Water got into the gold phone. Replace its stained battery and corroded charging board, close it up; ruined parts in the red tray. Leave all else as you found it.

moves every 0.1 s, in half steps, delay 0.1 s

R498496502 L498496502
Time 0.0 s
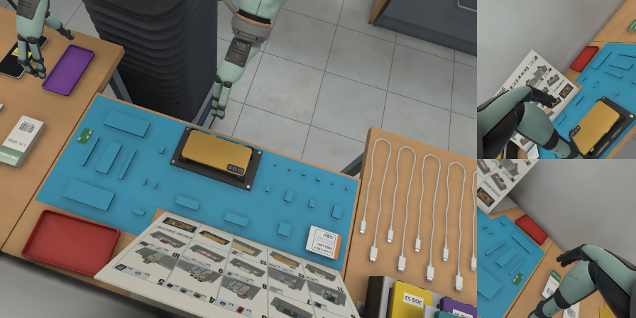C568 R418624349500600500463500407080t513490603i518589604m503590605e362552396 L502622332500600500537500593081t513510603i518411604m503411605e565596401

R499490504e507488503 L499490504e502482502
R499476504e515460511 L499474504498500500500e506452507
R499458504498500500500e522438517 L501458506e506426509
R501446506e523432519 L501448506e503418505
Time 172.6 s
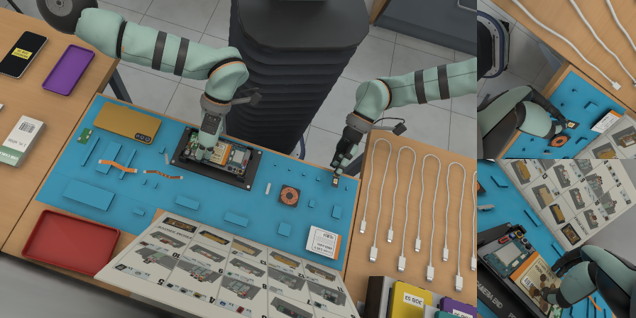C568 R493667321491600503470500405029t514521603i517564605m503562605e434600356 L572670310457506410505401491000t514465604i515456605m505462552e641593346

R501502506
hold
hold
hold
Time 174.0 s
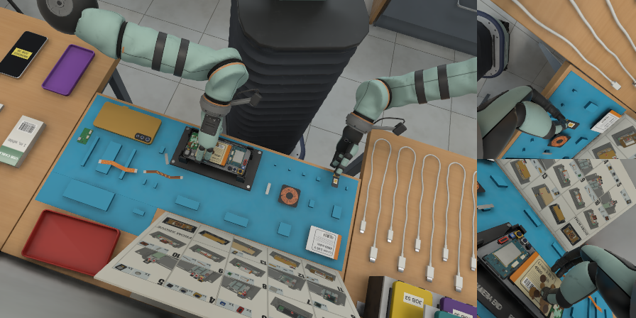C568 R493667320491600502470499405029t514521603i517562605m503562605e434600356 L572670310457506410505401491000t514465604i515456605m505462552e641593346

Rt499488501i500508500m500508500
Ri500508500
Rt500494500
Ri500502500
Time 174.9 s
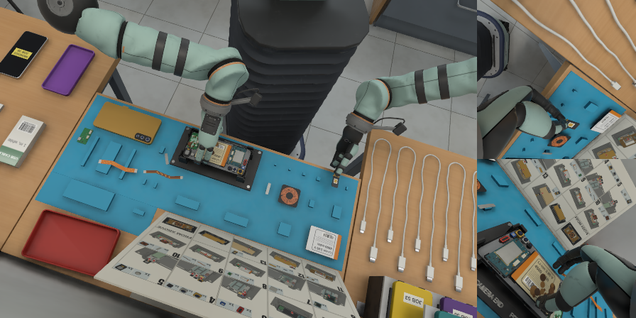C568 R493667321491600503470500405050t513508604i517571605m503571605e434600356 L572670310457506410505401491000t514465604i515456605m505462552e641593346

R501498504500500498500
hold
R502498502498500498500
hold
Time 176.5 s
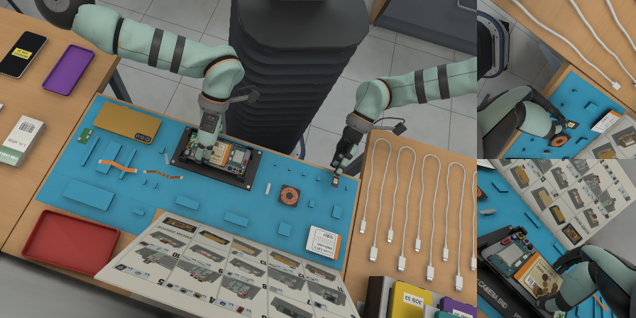C568 R494667322498600499470499405050t513508604i517571605m503570606e432600358 L572670310457506410505401491000t514465604i515456605m505462552e641593346

R500496502500500498500
hold
R500498502500500498500
hold
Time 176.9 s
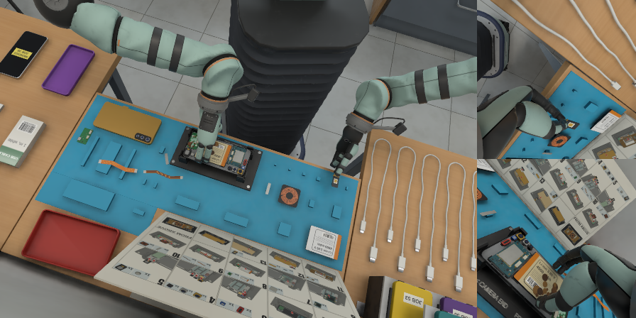C568 R494667322499600499470499405050t513508604i517571605m503570606e432599358 L572670310457506410505401491000t514465604i515456605m505462552e641593346

hold
hold
R500500500498500500500
R500502498
R500504500
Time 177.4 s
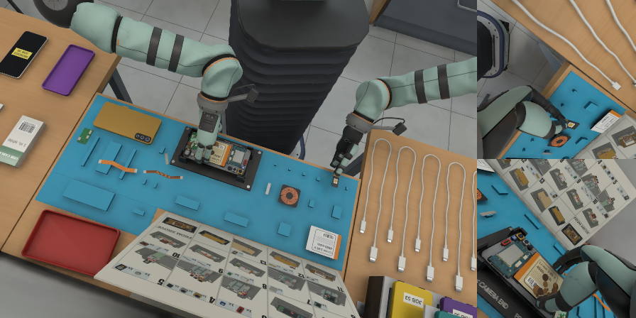C568 R494668321499600498470498405050t513508604i517571605m503570606e432600359 L572670310457506410505401491000t514465604i515456605m505462552e641593346

R500504502
hold
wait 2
Rt500505500i500495500
hold
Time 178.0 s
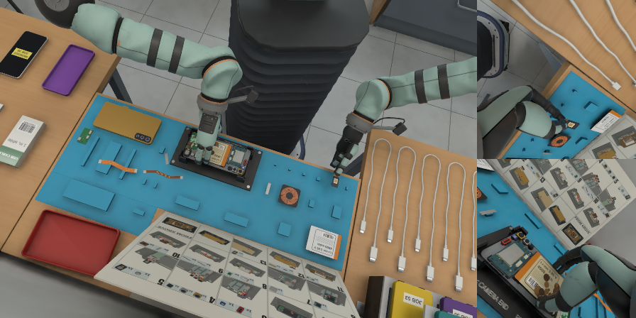C568 R494669321499600498470498405049t513508604i517570605m503570606e432600359 L572670310457506410505401491000t514465604i515456605m505462552e641593346

Rt500505500i500495500
Rt500505500i500495500
Ri500495500
Rt500505500i500495500
Ri501500500
hold
Rt500505500
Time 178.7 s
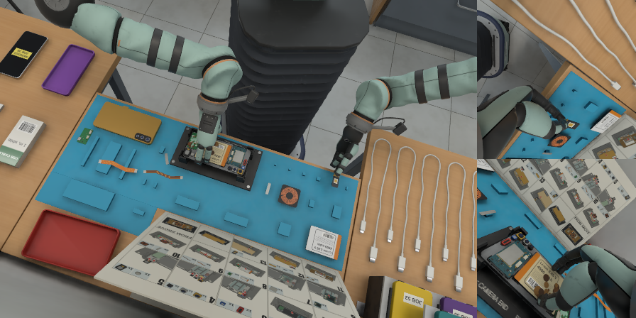C568 R494668321499600498470498405044t512511604i518566605m503570606e432600359 L572670310457506410505401491000t514465604i515456605m505462552e641593346

hold
hold
Rt500503500i500498500m500499500
Rt501508499i500494499m500497499
Rt501513498i499491499m500495499
Rt501515498
hold
Ri500491499
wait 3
R500498500501500504500
R502496500502500508500
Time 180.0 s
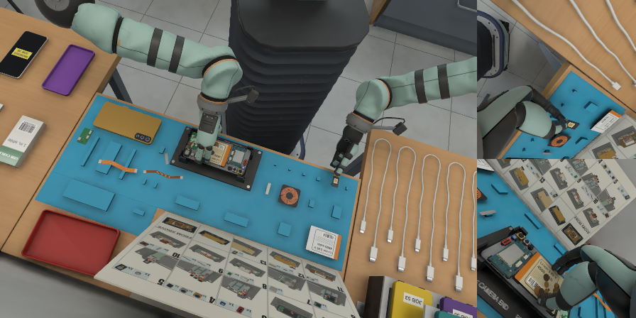C568 R494668321498600499470498405043t512512605i518566605m503569605e432600358 L572670310457506410505401491000t514465604i515456605m505462552e641593346

R502492502502500510500
R502490502502500510500
R502490500502500508500
R500492500501500506500
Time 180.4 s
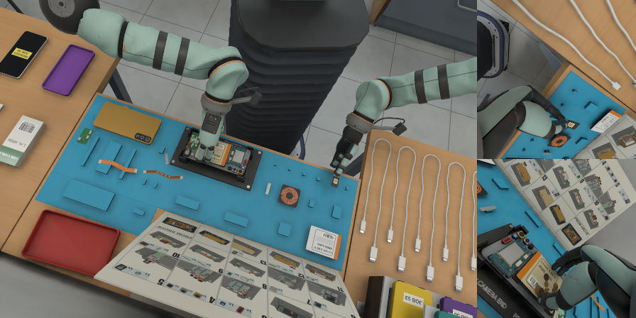C568 R494667321492600501470498405041t512512605i518566606m503566605e434601357 L572670310457506410505401491000t514465604i515456605m505462552e641593346

R497494503
R493498504t501513497i499490498m500496499
R491498504t501508499i500493499m500494500
R491498504t499496502i500501501m500498501
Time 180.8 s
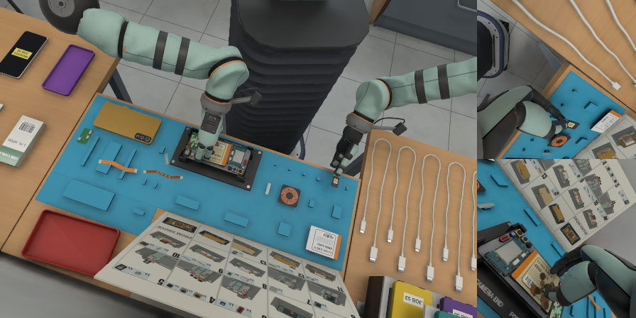C568 R492667321490600501470498405017t514528602i517554604m503562604e434601357 L572670310457506410505401491000t514465604i515456605m505462552e641593346

Rt499496503i500500502m500497501
Rt499498502i500499502m500496501
Rt500502500i500496500m500495500
Rt500505500i500494500m500495500
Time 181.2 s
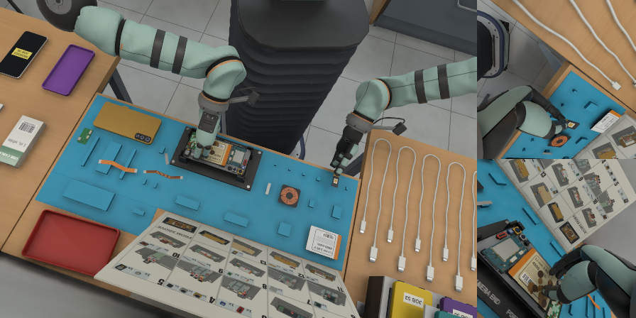C568 R491667322490600501470498405017t513526605i518554606m503558606e433600358 L572670310457506410505401491000t514465604i515456605m505462552e641593346

Rt500505500i500493500m500494500
Rm500495500
Rt500505500i500493500m500494500
Rt500505500i500494500m500494500
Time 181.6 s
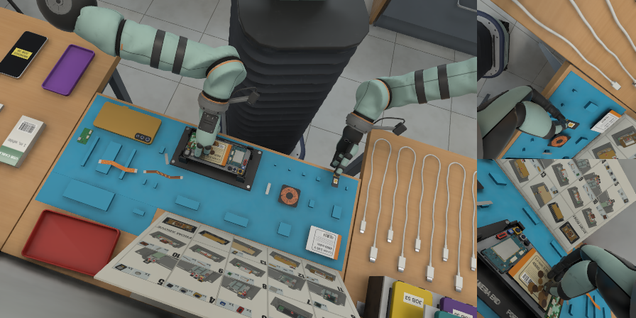C568 R491667322490600501470498405006t513531605i518547606m503552606e433600358 L572670310457506410505401491000t514465604i515456605m505462552e641593346

Rt500505500i500495499m500494500
R502496502t500493500i500509500m500503500
R504496501499500496500t500486500i500515500m500511500
R506496501499500494500t500481499i500518500m500514499
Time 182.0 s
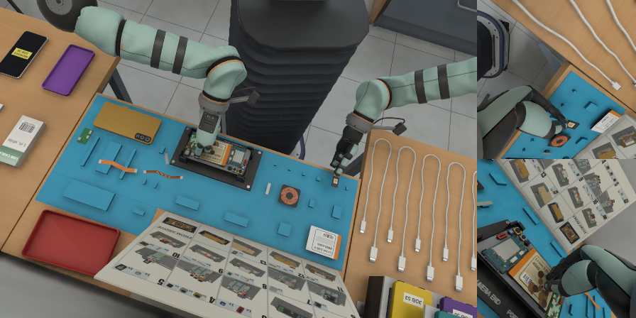C568 R492667322492600501470498405010t513528605i518550606m503552606e433600358 L572670310457506410505401491000t514465604i515456605m505462552e641593346

R506496501499500496500t500481500i500520500m500516500
R506496499499500496500t500486500m500514500
R506496499499500494500i500509499
R506496501499500494500
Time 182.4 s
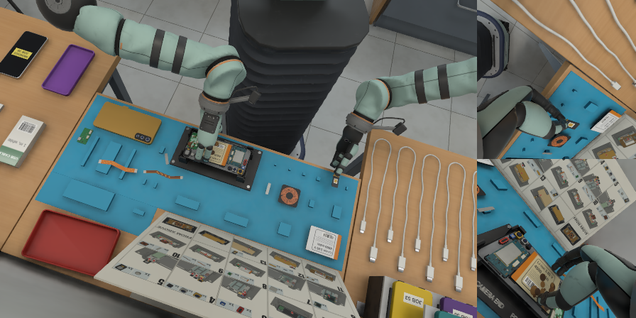C568 R493667321495600500470499405045t513510605i518569606m503568605e433600358 L572670310457506410505401491000t514465604i515456605m505462552e641593346

R506496501499500496500
R506496501499500496500
R506496501499500494500
R504496501
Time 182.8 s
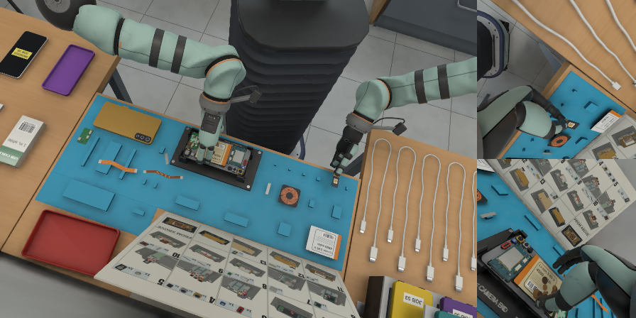C568 R495667321499600500470499405050t513508605i518571605m503571605e432600358 L572670310457506410505401491000t514465604i515456605m505462552e641593346

R502496502
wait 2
Rt500497500i500503500m500503500
Rt500493500i500506500m500506500
Rm500506500
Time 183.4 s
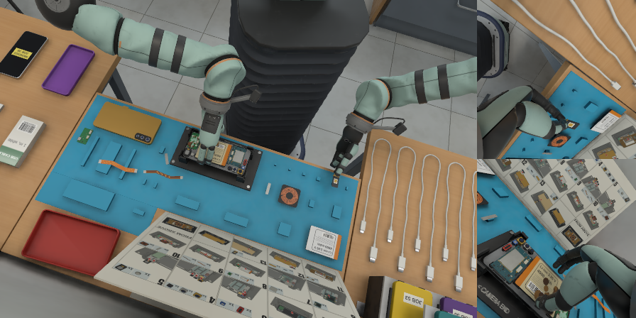C568 R495666321500600499470499405055t513506605i518574605m503573605e433600358 L572670310457506410505401491000t514465604i515456605m505462552e641593346

hold
hold
R504500501500498500500
R509504502
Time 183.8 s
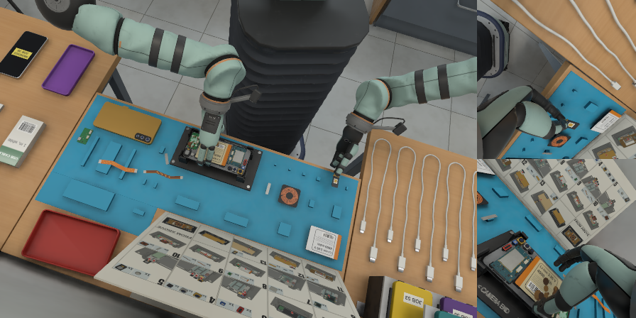C568 R495667321499600499470499405063t513501605i518577605m503577605e433600358 L572670310457506410505401491000t514465604i515456605m505462552e641593346

R507504503500498500500
R505504503
R502504502
R502504502
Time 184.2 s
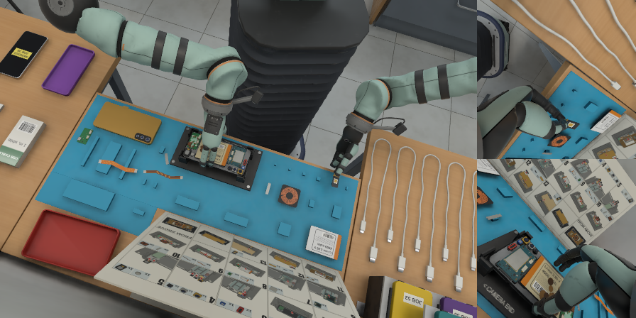C568 R496668321499600500471499404063t513501605i518577605m503577605e434601358 L572670310457506410505401491000t514465604i515456605m505462552e641593346

R500504502
R500504502
hold
hold
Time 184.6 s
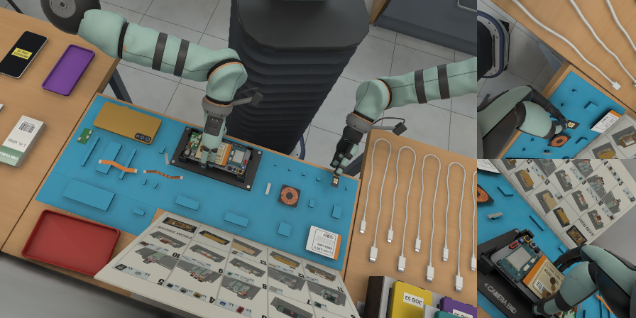C568 R496669321499600499471499404063t513501605i518577605m503577605e434602358 L572670310457506410505401491000t514465604i515456605m505462552e641593346

hold
R502498502501498504500t500503499i500495500m500495500
R502496502502498508500
R502494502501500506500t500504500
Rt500502500m500499500
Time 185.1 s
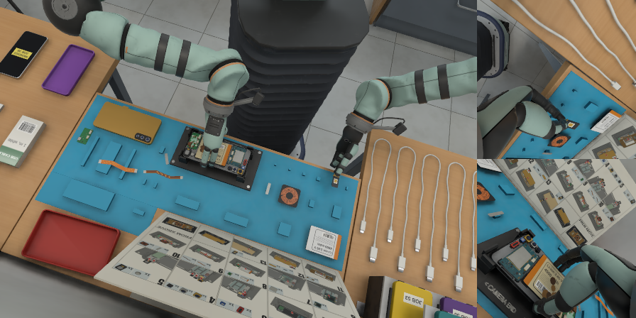C568 R497669321496600500472499404058t513503604i518573605m503575605e435603357 L572670310457506410505401491000t514465604i515456605m505462552e641593346

R501498504t500506501i500496501m500499500
Rt500507500i500495500m500499500
Rt500507500i500494500m500497500
R500500502i500493500
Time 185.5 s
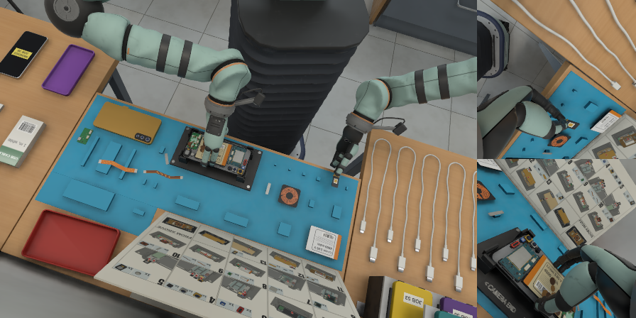C568 R497669321495600500472499404054t513506605i518572605m503573605e435603357 L572670310457506410505401491000t514465604i515456605m505462552e641593346

Rt500506500
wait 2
R500498502
R500496502
R500494502
R500492502
R498492502
